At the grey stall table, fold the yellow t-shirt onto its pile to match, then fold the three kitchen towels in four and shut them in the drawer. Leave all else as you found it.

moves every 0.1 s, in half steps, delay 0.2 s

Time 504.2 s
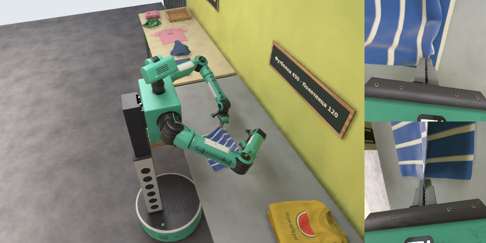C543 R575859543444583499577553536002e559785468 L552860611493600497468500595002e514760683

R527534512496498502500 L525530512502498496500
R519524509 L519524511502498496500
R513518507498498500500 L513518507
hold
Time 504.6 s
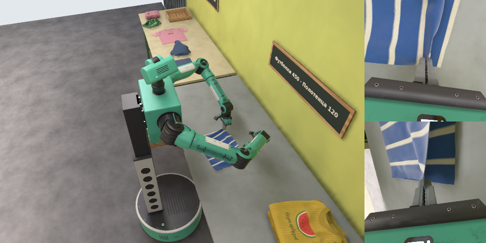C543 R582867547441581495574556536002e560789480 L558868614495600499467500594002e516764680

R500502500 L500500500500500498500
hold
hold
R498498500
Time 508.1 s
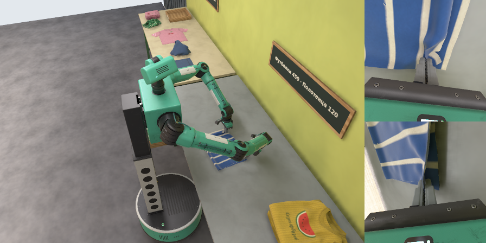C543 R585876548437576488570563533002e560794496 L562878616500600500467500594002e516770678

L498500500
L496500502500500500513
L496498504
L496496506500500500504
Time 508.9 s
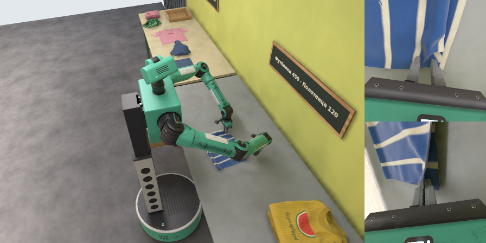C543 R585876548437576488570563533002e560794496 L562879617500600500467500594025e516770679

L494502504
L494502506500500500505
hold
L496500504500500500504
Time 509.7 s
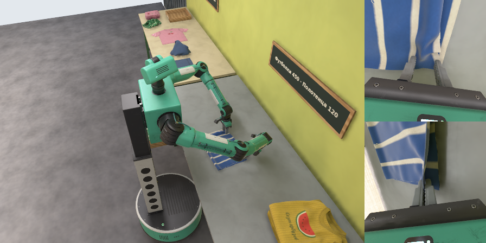C543 R585876548437576488570563533002e560794496 L561880620500600500467500594042e514770680

L494502506
L494500506
L496500504
hold
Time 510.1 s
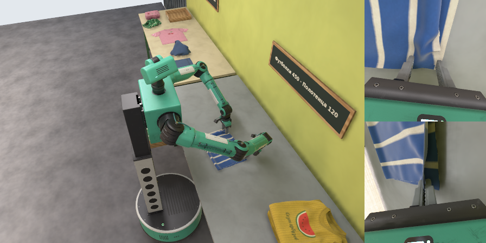C543 R585876548437576488570563533002e560794496 L560880621500600500467500594046e514770681

hold
R498496498500498502509 L498498500
R498494498500498502516 L498494500502500498500
R498492500 L498490500
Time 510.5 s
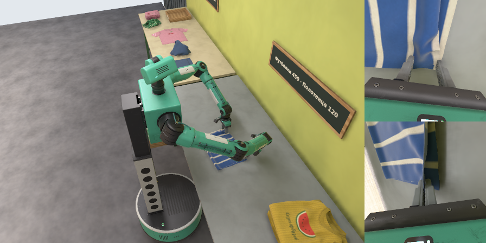C543 R585876548436576488570564533004e560794496 L560880621500600500467500594046e513770681

R500494498 L500488498
R504490500 L500484498
R508484499 L498482498
R512478503 L498478498
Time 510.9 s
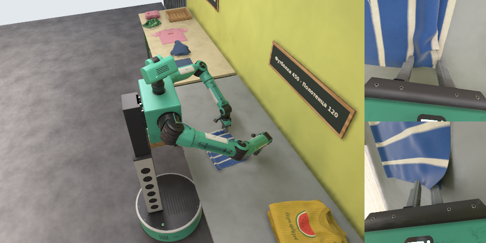C543 R586875548436576487569564533018e560794496 L560878621500600500467500594046e513769682

R518474503500500500504 L498478498
R522468504 L498476500
R524466504 L498476500
R514476505
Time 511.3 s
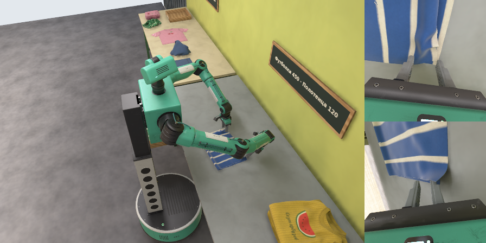C543 R589871549436576487569564533022e561792498 L560874621501600500467500594046e513767683

L498494498
hold
hold
hold
hold
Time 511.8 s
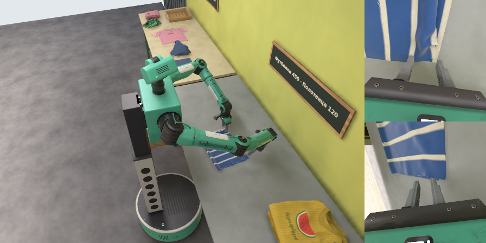C543 R592867550436576487569564533022e561789501 L560872621501600500467500594046e512766684

hold
hold
R498496496
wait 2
R496498498
hold
R496496498500500498503 L498496498
R494486498502496494500 L500490496500498502500
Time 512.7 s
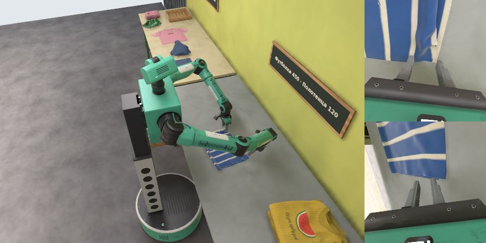C543 R592867550436576487569564533022e561789500 L560872621500600500467500594046e512766684

R490474499501490488506 L502482494
R486464499503482484500 L501478490
R484458497505478482503 L503476488
R474462496507474481500 L505474486
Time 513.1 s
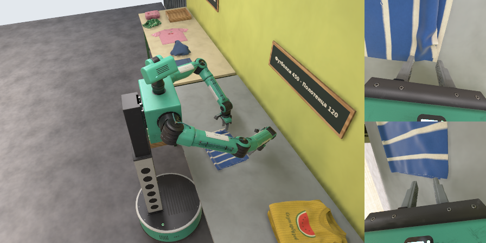C543 R591865550439578485570561536031e562787496 L561870621500600500466500594046e513765683

R466468496507472483503 L507472483498500502500
R456478497507470485500 L507474481e513490487
R452482497509470487500 L509478479e517490483
R448484496509468487500 L510480477500500502500e519492481
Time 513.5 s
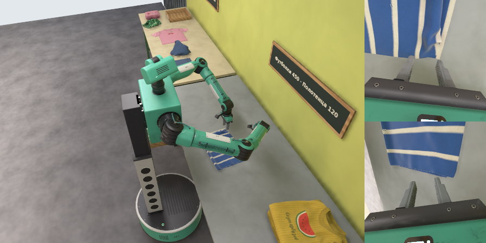C543 R586857549454586479570550551037e564781485 L562865618499600500466500594046e514763683

R450486495509468487504 L510482477
R450486497509468487500 L512484475498500502500
R450486497509468489500 L512486473498500502500
R450486497509468489500 L512490473
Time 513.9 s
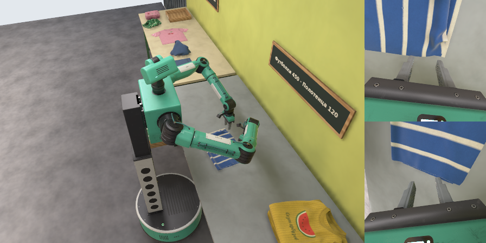C543 R576854549468592475561540569041e564778478 L564861614498600500466500594046e517761680

R450486499509468487505e501484486 L512492473500500502500
R448486502509470487500 L512492473
R448488504509470487500 L512492473498500502500
R446496508509468491500 L510496473498500502500
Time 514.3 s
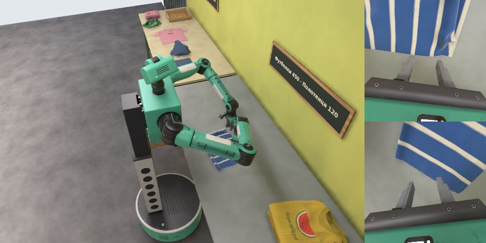C543 R566852549483595476546530583046e564775473 L567859608496600499466500594046e520761676

R445502514510466493500 L512498473498500502500
R443506518512468495500 L510500471500500502500
R443508520512468495500 L510502471500500502500
R441510520512468495500 L508506471498500502500
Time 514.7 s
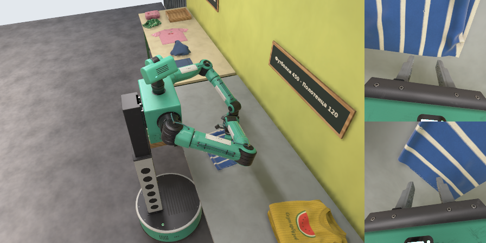C543 R556851550495598480528521594046e564774472 L570858602494600498466500594046e523762671

R441508522512466493500 L508508471498500502500e516510471
R441508522512466493500 L506510474e516508471
R441510522512468495500 L506510474500500502500
R442514526512468495500 L504512474
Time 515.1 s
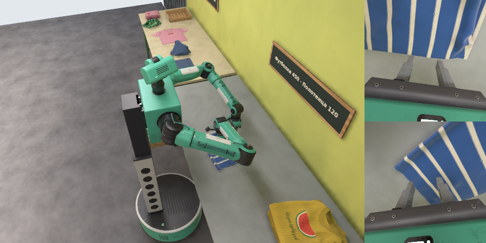C543 R544853555503599488505512599046e564777474 L572860596492600497466500594046e526764666

R444520532512468495500e500516534 L504512474
R447530540510470497500 L504512476498500500500
R453538541508474497500 L503510480498500502500
R462536537506482500500 L501508484
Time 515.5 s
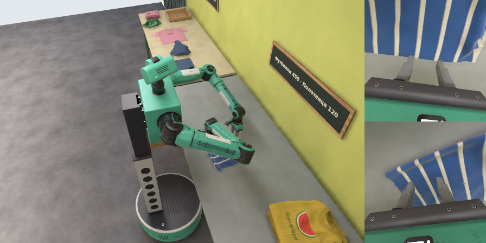C543 R532856561509600497482504598046e564780480 L573863591491600497466499594046e529766660

R474526528504488500500 L501504488
R485512517502492500500
hold
R498500500 L498498500
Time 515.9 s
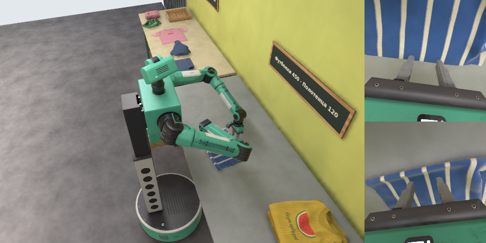C543 R525863568510599503468500595046e563786488 L574865587490599497466500594046e530768657

hold
hold
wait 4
R500506500 L498506500
R500514500 L498514500
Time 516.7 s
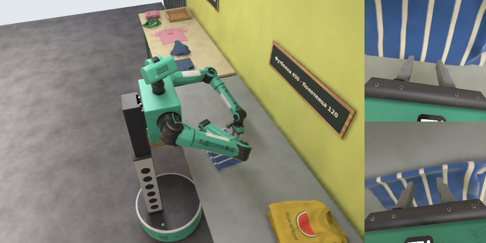C543 R524864569510599503467500594046e563787489 L574865587490599497466500594046e530768657

R498522500 L496522500
R498526500 L496526500
R498528500 L494528498500502500500
R500528502e496510502 L496528498
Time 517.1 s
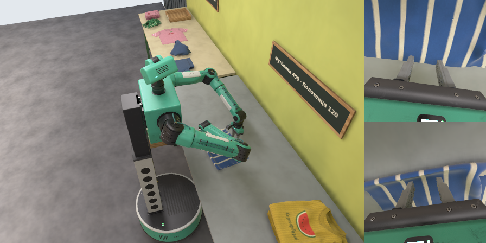C543 R524868569510599503467500594046e562788489 L574868587490599497466500594046e530770656

R498528502502500500500e496510502 L496528500
R500528500e494510500 L496528500
R498522498 L494520500
R498514500 L496514500500500498500
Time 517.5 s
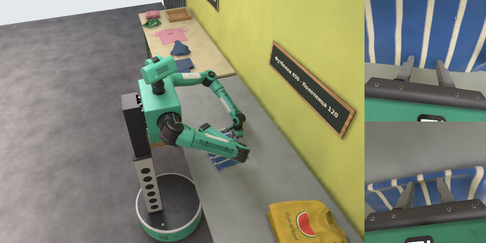C543 R525874569510599504467500594046e561791490 L574875587490599497467500594046e529774655

R498506500
hold
hold
hold
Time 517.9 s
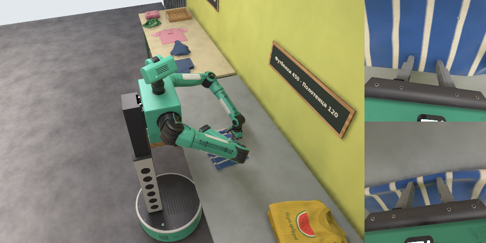C543 R525877569510599504467500594046e560793490 L573877587490599496467500594046e529776654

R498500500 L498500498
R498502500 L498502498
R498504500 L496504500
R500506500 L496506500
R500506500 L496506500
R498504500 L498506498
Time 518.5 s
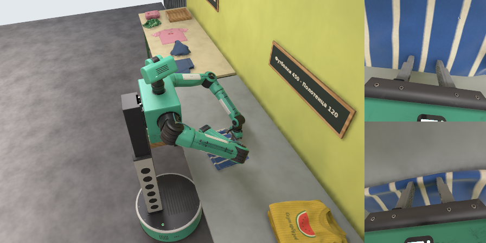C543 R525877570510599504467500594046e560793490 L573878587490599497467500594046e529777654

R498504500 L498506500
R498504500 L498506500
R500504498 L498506500
R500506498
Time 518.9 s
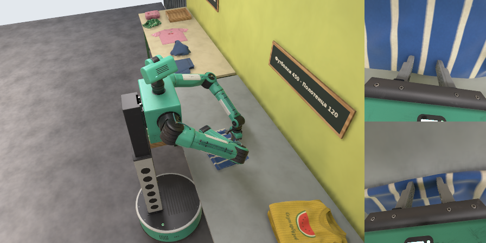C543 R525878570510599504467500594046e559794490 L573879587490599497467500594046e529778653

R500506500500500500495 L498506500500500500495
hold
R500504498498500500497
L496504500
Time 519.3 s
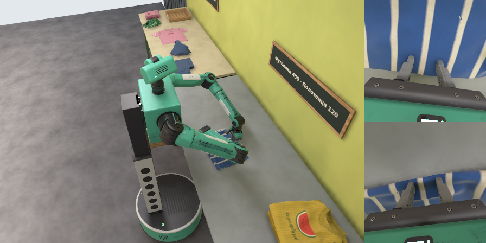C543 R525879570510599504467499594042e559794490 L573879587491599497467500594042e529778653

R500504498500500498497 L496504500500500500495
hold
L498504500500500500497
hold
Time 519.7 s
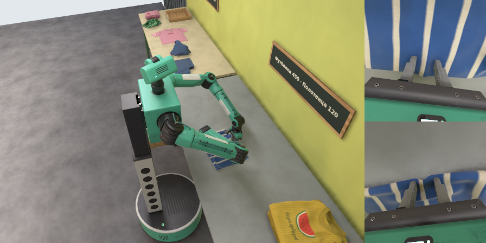C543 R525879570510599504466499594036e559794490 L573879587491600497467500594037e529778653

R500504498498500500495 L498506500498500500497
hold
R500506498500500500497 L496504500500500502497
hold
